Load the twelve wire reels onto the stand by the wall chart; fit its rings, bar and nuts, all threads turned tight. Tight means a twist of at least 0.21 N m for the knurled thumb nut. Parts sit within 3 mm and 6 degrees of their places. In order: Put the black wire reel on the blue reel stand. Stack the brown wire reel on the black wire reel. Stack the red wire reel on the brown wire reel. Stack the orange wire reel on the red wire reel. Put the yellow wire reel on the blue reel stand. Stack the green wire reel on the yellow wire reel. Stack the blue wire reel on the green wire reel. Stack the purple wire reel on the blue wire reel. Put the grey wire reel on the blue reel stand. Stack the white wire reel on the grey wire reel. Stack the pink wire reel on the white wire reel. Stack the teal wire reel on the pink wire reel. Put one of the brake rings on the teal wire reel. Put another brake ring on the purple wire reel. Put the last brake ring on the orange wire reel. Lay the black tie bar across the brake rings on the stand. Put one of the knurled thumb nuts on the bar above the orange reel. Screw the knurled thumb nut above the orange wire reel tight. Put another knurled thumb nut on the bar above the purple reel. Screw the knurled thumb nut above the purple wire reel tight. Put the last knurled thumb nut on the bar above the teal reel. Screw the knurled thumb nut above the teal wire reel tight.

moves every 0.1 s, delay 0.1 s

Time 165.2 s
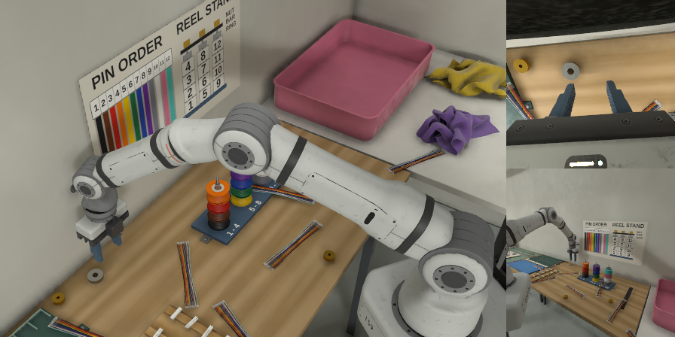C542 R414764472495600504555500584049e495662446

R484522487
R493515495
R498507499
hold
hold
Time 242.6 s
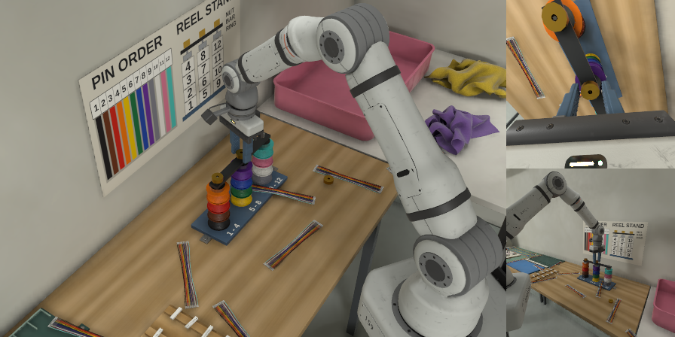C542 R492739532499600500437499578034e539625474

R500500500500459500500
R500500500500448500500
R500500500500451500500
R500500500500467500500
hold
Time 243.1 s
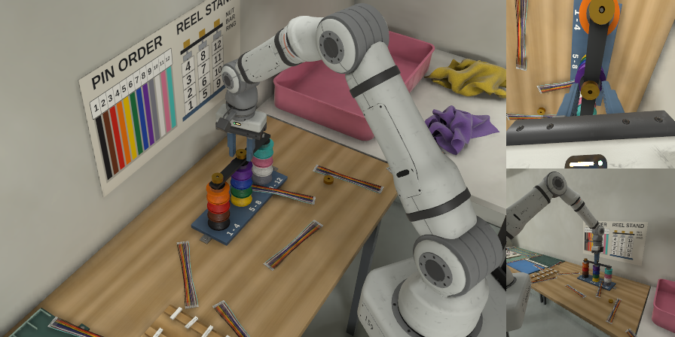C542 R492739532499600500402499521034e539625474

hold
R500500500500500500485
hold
hold
hold
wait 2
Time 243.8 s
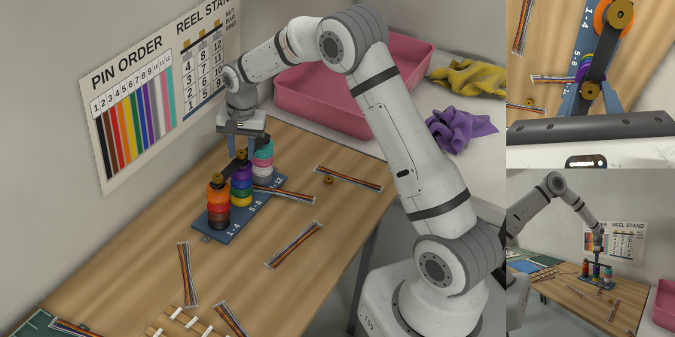C542 R492739532499600500401499516027e539625475

hold
hold
R500499500500504500500
R500499500500522500500
R500499500500542500500
R500499500500555500500
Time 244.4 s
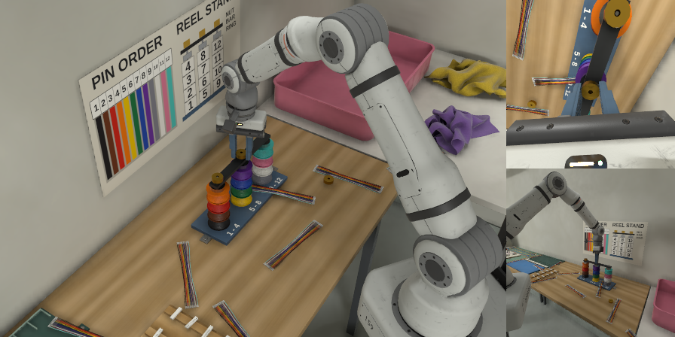C542 R492739532499600500406499534025e539625474

R499499500500557500500
R499499500500557500500
R499499500500557500500
R499499500500558500500
R499499500500558500500
